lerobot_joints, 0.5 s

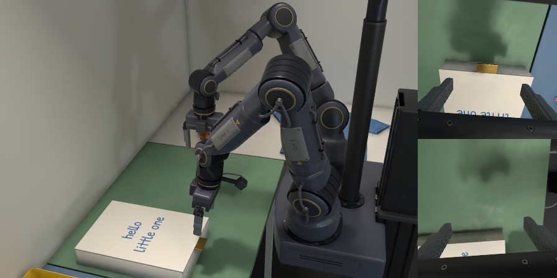R joints -13 34 23 99 -32 65 -39, 422 -38 231, 0 0 -100, -100 -1 0, 110. L joints -10 12 -8 131 -34 34 29, 348 218 167, 13 0 -99, 0 100 0, 104. Torso joints 558. Base. Camera 13 1131 984, 28 -82 -50, -95 -30 -3
{"right_j1.pos": -12.9, "right_j2.pos": 33.8, "right_j3.pos": 22.5, "right_j4.pos": 99.2, "right_j5.pos": -32.5, "right_j6.pos": 65.0, "right_j7.pos": -39.0, "right_grip.pos": 100, "left_j1.pos": -10.0, "left_j2.pos": 12.1, "left_j3.pos": -8.1, "left_j4.pos": 131.5, "left_j5.pos": -34.4, "left_j6.pos": 34.0, "left_j7.pos": 29.3, "left_grip.pos": 94, "t1.pos": 558.3, "forward.pos": 0.0, "left.pos": 0.0, "turn_left.pos": 0.0}

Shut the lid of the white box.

{"right_j1.pos": -12.9, "right_j2.pos": 33.8, "right_j3.pos": 22.5, "right_j4.pos": 99.2, "right_j5.pos": -32.5, "right_j6.pos": 65.0, "right_j7.pos": -39.0, "right_grip.pos": 100, "left_j1.pos": -11.6, "left_j2.pos": 4.4, "left_j3.pos": -4.4, "left_j4.pos": 123.6, "left_j5.pos": -25.1, "left_j6.pos": 53.1, "left_j7.pos": 22.1, "left_grip.pos": 100, "t1.pos": 558.2, "forward.pos": -0.2, "left.pos": 0.0, "turn_left.pos": 0.0}
